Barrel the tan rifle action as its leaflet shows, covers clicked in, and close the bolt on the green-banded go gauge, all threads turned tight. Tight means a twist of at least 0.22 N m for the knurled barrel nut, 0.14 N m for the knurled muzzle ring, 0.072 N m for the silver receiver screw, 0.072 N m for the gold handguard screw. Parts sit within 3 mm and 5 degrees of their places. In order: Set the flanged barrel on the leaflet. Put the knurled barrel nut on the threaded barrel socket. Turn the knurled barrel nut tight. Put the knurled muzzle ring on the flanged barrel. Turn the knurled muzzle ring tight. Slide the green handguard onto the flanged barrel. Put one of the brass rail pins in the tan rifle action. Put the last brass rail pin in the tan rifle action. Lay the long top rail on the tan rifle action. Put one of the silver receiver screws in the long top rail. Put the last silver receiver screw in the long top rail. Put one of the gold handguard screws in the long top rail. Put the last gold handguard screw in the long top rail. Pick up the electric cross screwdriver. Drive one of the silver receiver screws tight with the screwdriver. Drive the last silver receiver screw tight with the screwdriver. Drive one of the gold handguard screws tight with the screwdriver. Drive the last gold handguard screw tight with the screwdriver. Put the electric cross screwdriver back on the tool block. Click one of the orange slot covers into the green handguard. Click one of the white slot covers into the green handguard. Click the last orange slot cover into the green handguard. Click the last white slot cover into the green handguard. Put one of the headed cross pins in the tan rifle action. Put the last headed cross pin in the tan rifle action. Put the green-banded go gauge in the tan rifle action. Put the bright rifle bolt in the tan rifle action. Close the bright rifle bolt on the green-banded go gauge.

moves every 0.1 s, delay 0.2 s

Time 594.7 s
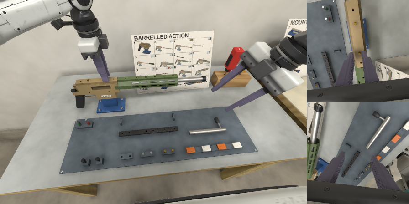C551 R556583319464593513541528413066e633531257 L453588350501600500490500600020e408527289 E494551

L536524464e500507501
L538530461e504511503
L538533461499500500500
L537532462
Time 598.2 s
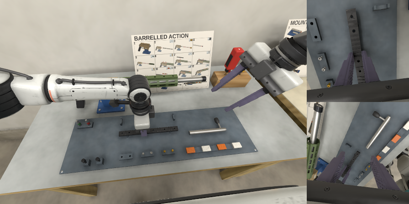C551 R556584319464593513541528413066e633531257 L489631313500600500490500599021e419547293 E494551

L488466511
L481462516
L473461523
Re500500500 L466461529e481477493
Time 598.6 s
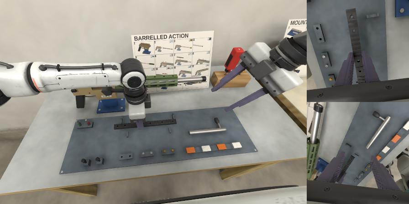C551 R556584319464592513541528413066e633531257 L485619317500600500490500599021e416542292 E494551

L462461531
L461461532
L461463533
L462464534
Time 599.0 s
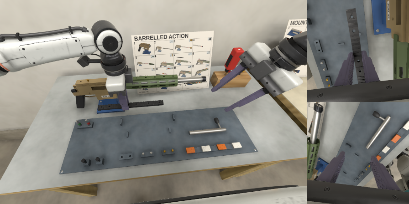C551 R556584319464592513541528413066e633531257 L468599331500600500490500599021e406531289 E494551

L464471533
L469479531
L477490527
L484498522
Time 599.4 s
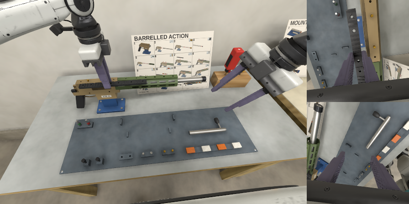C551 R556584319464593513541528413066e633531257 L454587344501600499490501599021e404527288 E494551

L491504515
L497506508e505499503
L500504504
hold
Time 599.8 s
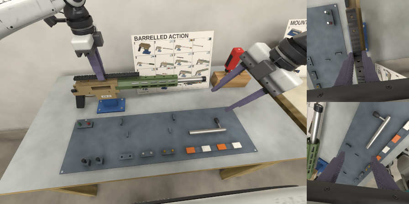C551 R556584319464593513541528413066e633531257 L448587352500600500490500599021e408527289 E494551

L500500500
hold
hold
L500501499
L500503499
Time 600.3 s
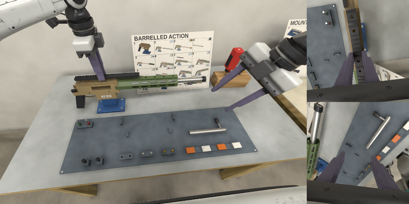C551 R556584319464593513541528413066e633531257 L448588353500600500490500599021e408526289 E494551

L500506500
L500508500
L500507500499501500500
L500504500
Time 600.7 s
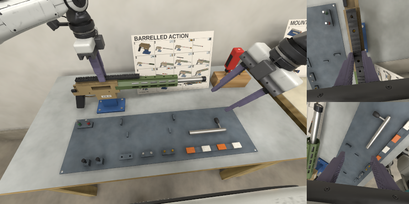C551 R556584319464593513541528413066e633531257 L448590353500600500490500599021e408527289 E494551

L500502500
hold
L500502500500500500500
hold
L500500500
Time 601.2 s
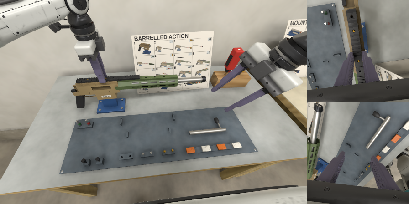C551 R556584319464592513541528413066e633532257 L448591353500600500491500600021e408528289 E494551

hold
hold
hold
L500500500500500500517
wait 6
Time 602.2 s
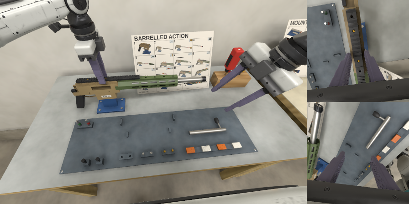C551 R556584319464593513541528413066e633531257 L448591353500600500491500600038e408528289 E494551

L500497500
L501494498
L505491493
L509491486500500500484
L515495477
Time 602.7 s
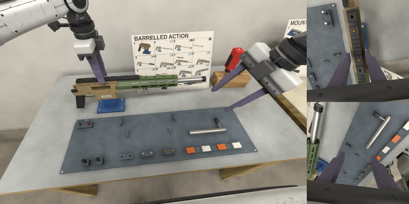C551 R556584319464593513541528413066e633531257 L448590352500600500491501600038e408528289 E494551

L521501469
L526510462
L530518456e492504496
L531522454
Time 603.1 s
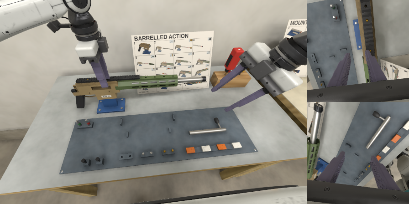C551 R556584319464592513541528413066e633531257 L454588343500600500491500600038e404527287 E494551

L530522454
L531523454
L531523454
L530523455e513508507
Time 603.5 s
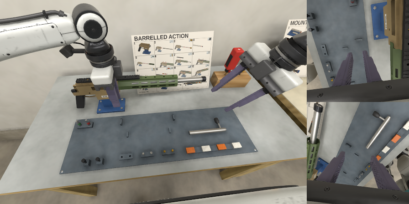C551 R556584319464592513541528413066e633532257 L467596323500600500491499600022e402530286 E494551

L529523456
L527525460
L524527464
L518526472
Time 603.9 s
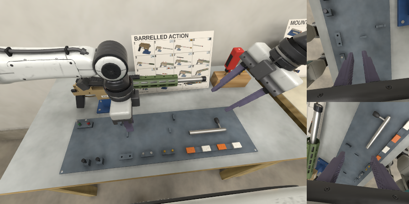C551 R556584319464593513541528413066e633531257 L482608301500600500491500600022e409535290 E494551

L513524481
L508519489500499500500
L504513495
L501507498
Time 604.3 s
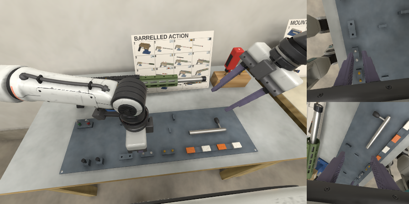C551 R556584319464593513541528413066e633531257 L489618291500600500491500600022e414541292 E494551

hold
hold
hold
L500503501
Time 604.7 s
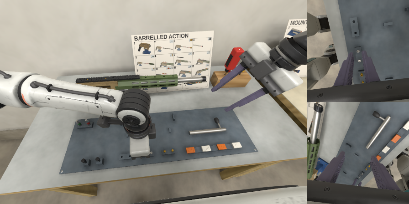C551 R556584319464593513541528413066e633531257 L490622289500600500490500599022e416543292 E494551

L500507501
L500511500500501500500
L500514500
L500516501
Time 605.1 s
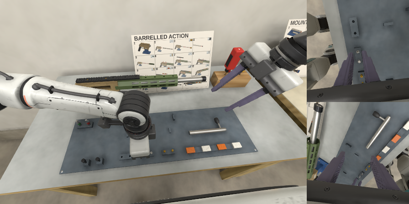C551 R556584319464593513541528413066e633531257 L490624289500600500490500600022e416545292 E494551

L500515500
L500511500
L499507500
L500503500
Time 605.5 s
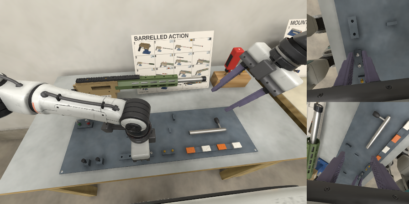C551 R556584319464593513541528413066e633531257 L490631289500600500491500600022e416548292 E494551

hold
hold
L500500500500500500478
hold
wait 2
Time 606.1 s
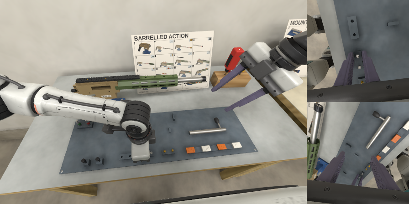C551 R556584319464593513541528413066e633531257 L490631289500600500491500600022e416549292 E494551

hold
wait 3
L500497500
L500494501
L499487501e497489501
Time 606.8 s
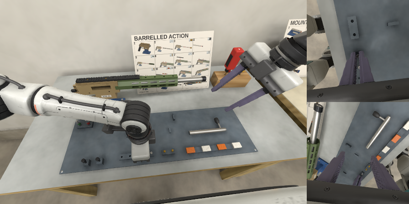C551 R556584319464593513541528413066e633531257 L490631289500600500491500600008e416548292 E494551

L497480502
L492474507
L485470512
L477468520
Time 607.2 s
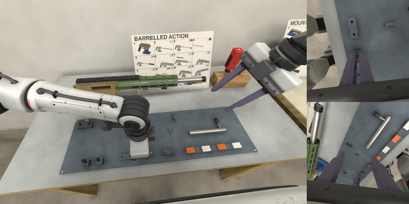C551 R556584319464592513541528413066e633532257 L489625290500600500491500600008e414543292 E494551

L470469526
L465472531
L461474534
L459474535
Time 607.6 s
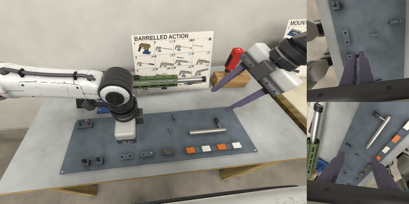C551 R556584319464592513541528413066e633532257 L480612298500600500491500600008e405537289 E494551

L459474536
L460475536e485486488
L460474536
L459474535
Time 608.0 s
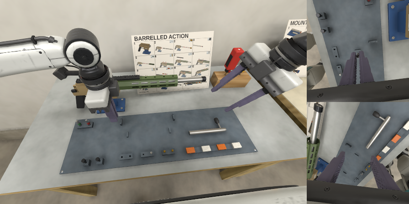C551 R556584319464592513541528413066e633532257 L462601314500600499491501600008e394532282 E494551

L460475535
L460475536
L461477535
L465484533
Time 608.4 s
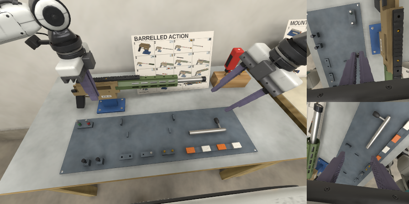C551 R556584319464592513541528413066e633532257 L444589329501600499491501600008e390527278 E494551

L471491531
L478498526e510496507
L486504520
L492507513
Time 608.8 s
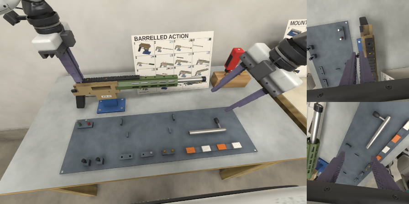C551 R556584319464593513541528413066e633532257 L429582344501600499491501600008e393525280 E494551

L497508507
hold
hold
hold
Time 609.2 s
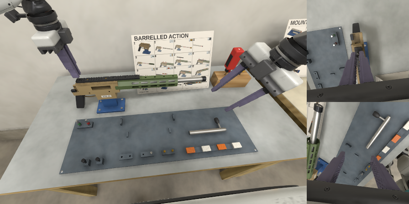C551 R556584319464593513541528413066e633531257 L425584350500600500491500600008e396525282 E494551

L500501500500499500500
L500502501
L500504501
L501505501
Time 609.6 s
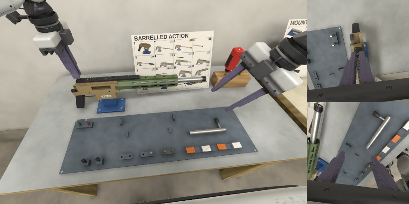C551 R556584319464593513541528413066e633531257 L425584350500600500490500599008e395525282 E494551

L500507500
L500509499
L500508499
L500505500
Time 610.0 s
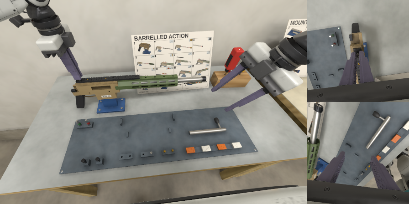C551 R556584319464593513541528413066e633531257 L425587351500600500490500599008e396526282 E494551

L500502500
hold
hold
L500502500500500500514
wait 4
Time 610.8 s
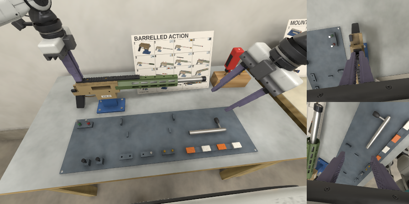C551 R556584319464592513541528413066e633531257 L425588351500600500490500599008e395527282 E494551

hold
L500497499
L501493499
L505489496
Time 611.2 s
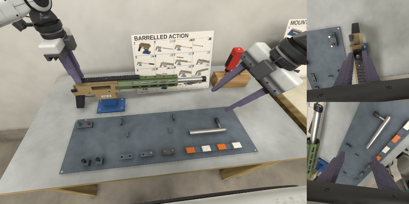C551 R556584319464593513541528413066e633531257 L425589350500600500490500599022e395527282 E494551

L512488491
L521492483
L530499475e494497495
L537507470e495500496
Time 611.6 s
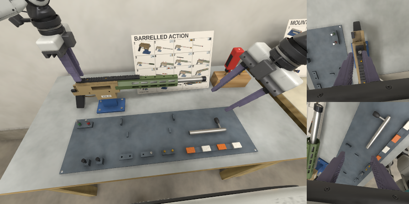C551 R556584319464593513541528413066e633531257 L427585348500600500490500599022e395526281 E494551

L542515466e498504499
L545520464e502505502
L545521463
L545521463
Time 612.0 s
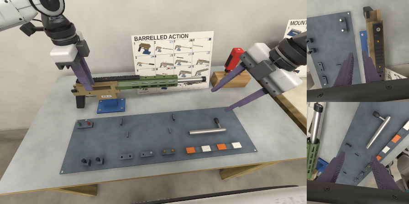C551 R556584319464593513541528413066e633532257 L443588336499600501490499599022e393526280 E494551

L545521463
L545521463
L545521463
L545520464
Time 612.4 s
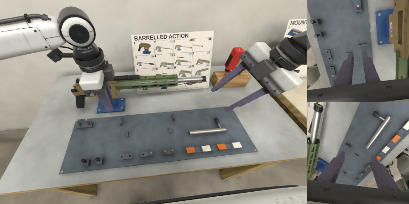C551 R556584319464593513541528413066e633531257 L463596319499600501490499599022e397529283 E494551

L544521464e531509516
L541523466e532510515
L538525469e532511513
L531525475
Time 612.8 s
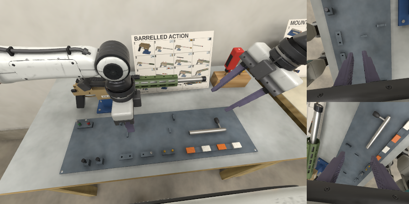C551 R556584319464593513541528413066e633532257 L485608301499600500490500599022e413535292 E494551

L523524482
L514521488
L506515494
L502509499
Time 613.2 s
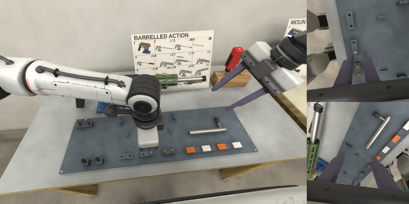C551 R556583319464593513541528413066e633531257 L497618291499600500490500599022e424540295 E494551

hold
L500501500
hold
hold
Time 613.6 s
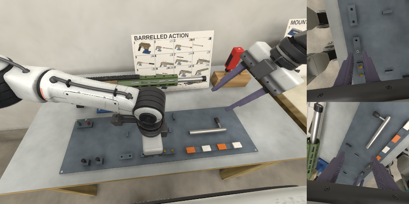C551 R556583319464593513541528413066e633531257 L498621290500600500490500599022e424541295 E494551

L500503500
L500507500
L500511500
L500514500500501499500
L500516500
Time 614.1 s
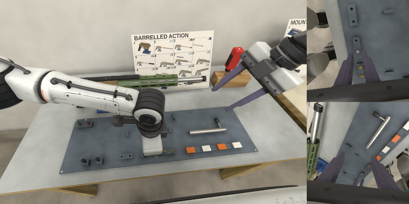C551 R556583319464593513541528413066e633531257 L498623290500600500490500599022e424542295 E494551

L500515501500500500500
L500511500
L500507500
hold
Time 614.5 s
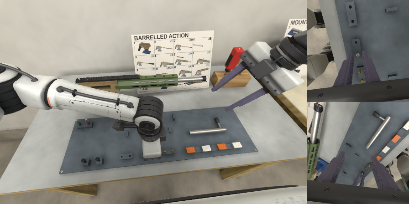C551 R556583319464593513541528413066e633531257 L498629290500600500490500600022e424546294 E494551

L500501500
L500500500500500500478
hold
L500500500
hold
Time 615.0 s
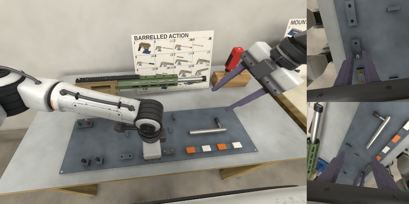C551 R556583319464593513541528413066e633531257 L498631290500600500490500600022e424547294 E494551

hold
hold
hold
hold
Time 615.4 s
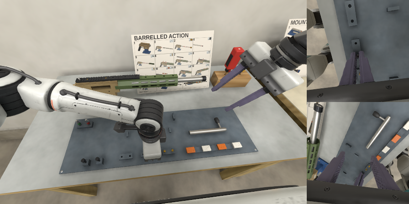C551 R556583319464593513541528413066e633531257 L498631290500600500490500600008e424547294 E494551

L500497500
L500494500
L499487501
L498480503
L495473508
L490468515
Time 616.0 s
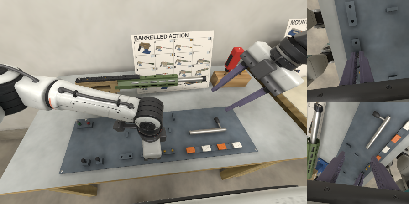C551 R556583319464593513541528413066e633531257 L498628290500600500490500600008e424545294 E494551

L484466524e484476497
L478466532
L475468538
L473470541
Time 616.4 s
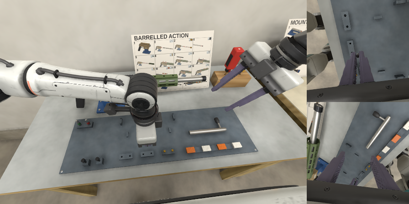C551 R556583319464592513541528413066e633531257 L493615297500600500490500600008e419537294 E494551

L472470543
L471470544
L471470544
L471471543
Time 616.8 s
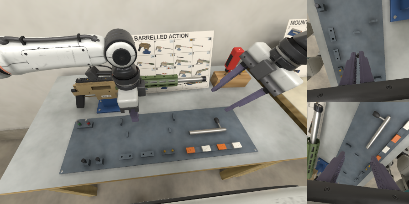C551 R556584319464592513541528413066e633531257 L482601315501600499490501600008e410531291 E494551

L472471543e503485500
L473473543e507484501
L476480540
L479488536
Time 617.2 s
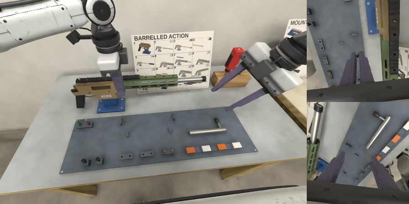C551 R556584319464593513541528413066e633531257 L469588334501600499490501600008e409525289 E494551

L484497529
L489503522
L494507514
L498507508
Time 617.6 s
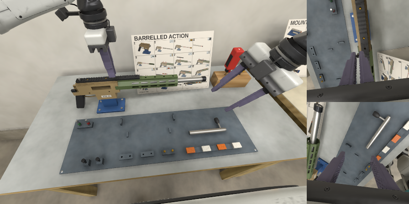C551 R556584319464593513541528413066e633531257 L460581350501600499490501600008e414523291 E494551

L500505503
hold
L500500500
hold
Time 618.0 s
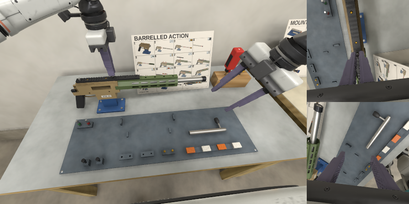C551 R556584319464593513541528413066e633531257 L458584354500600500491500600008e416524292 E494551

hold
L500500500
L500501500
L500504500500499500500
L500507499
L500508500
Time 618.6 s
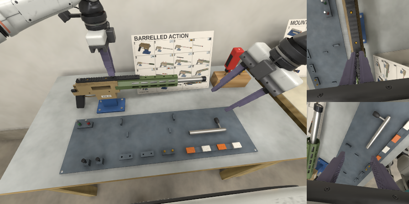C551 R556584319464593513541528413066e633531257 L458584354500600500490500600008e416525292 E494551

L500508500
L500507500
L500505500
hold
